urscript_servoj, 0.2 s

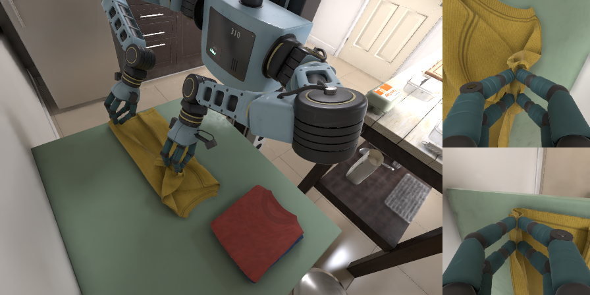R joints 104 44 -125 131 -133 66 100, 443 -140 47, 52 0 -86, -86 0 -52, 0, tips 19 -6 132, 19 8 131, -19 9 132, -19 -7 133. L joints 111 43 -122 139 -118 79 118, 392 154 84, 43 14 -89, 85 28 45, 0, tips 19 6 131, 19 -8 131, -19 -9 131, -19 7 132. Torso joints 646. Base. Camera 568 471 596, -49 -43 -76, -77 62 14
servoj([1.8238, 0.7716, -2.1833, 2.2949, -2.3245, 1.1585, 1.7526]) # right
rq_move(255) # right
set_thumb([0.019, -0.006, 0.132]) # right
set_index([0.019, 0.008, 0.131]) # right
set_middle([-0.019, 0.009, 0.132]) # right
set_ring([-0.019, -0.007, 0.133]) # right
servoj([1.9407, 0.7453, -2.1232, 2.4267, -2.0606, 1.3744, 2.0645]) # left
rq_move(255) # left
set_thumb([0.019, 0.006, 0.131]) # left
set_index([0.019, -0.008, 0.131]) # left
set_middle([-0.019, -0.009, 0.131]) # left
set_ring([-0.019, 0.007, 0.132]) # left
set_torso([0.646])
set_base([0.000, 0.000, 0.0000])

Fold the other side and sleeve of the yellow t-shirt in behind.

servoj([1.7970, 0.7656, -2.2017, 2.3203, -2.4207, 1.1895, 1.8128]) # right
set_thumb([0.019, 0.021, 0.114]) # right
set_index([0.019, -0.031, 0.103]) # right
set_middle([-0.019, -0.031, 0.103]) # right
set_ring([-0.019, 0.033, 0.101]) # right
servoj([1.8859, 0.6761, -2.1438, 2.4379, -2.1290, 1.4404, 2.2248]) # left
set_thumb([0.019, -0.021, 0.114]) # left
set_index([0.019, 0.030, 0.103]) # left
set_middle([-0.019, 0.028, 0.104]) # left
set_ring([-0.019, -0.032, 0.102]) # left
